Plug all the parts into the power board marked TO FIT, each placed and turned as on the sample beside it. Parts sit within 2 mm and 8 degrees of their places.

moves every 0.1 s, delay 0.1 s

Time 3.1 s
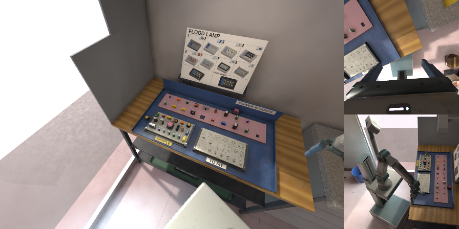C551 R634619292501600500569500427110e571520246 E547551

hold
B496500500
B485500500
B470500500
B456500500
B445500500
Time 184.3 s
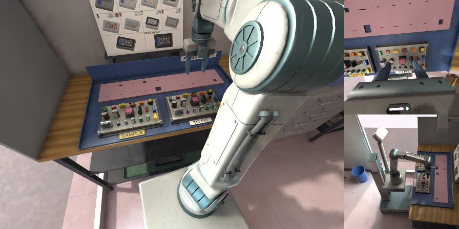C551 R524583379500600500597500524060e533517292 E482551

done
